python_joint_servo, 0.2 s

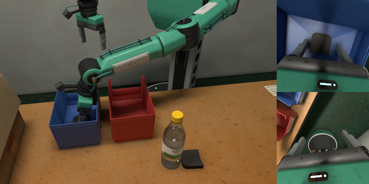R joints 97 30 -85 92 -84 98 -117, 615 -118 219, 0 0 -100, 0 -100 0, 110. L joints 86 0 -101 32 102 -63 -14, 840 14 36, 21 -22 -95, -69 -72 1, 86. Torso joints 532. Camera 1179 539 607, -63 -47 -61, -59 81 -1
right.servo_j([1.693, 0.523, -1.489, 1.604, -1.462, 1.709, -2.049])
right.gripper.move(0.110)
left.servo_j([1.493, 0.007, -1.762, 0.557, 1.777, -1.099, -0.243])
left.gripper.move(0.086)
torso.move(0.532)

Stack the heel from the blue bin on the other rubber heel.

right.servo_j([1.692, 0.524, -1.489, 1.605, -1.463, 1.708, -2.049])
left.servo_j([1.476, 0.001, -1.759, 0.542, 1.769, -1.085, -0.251])
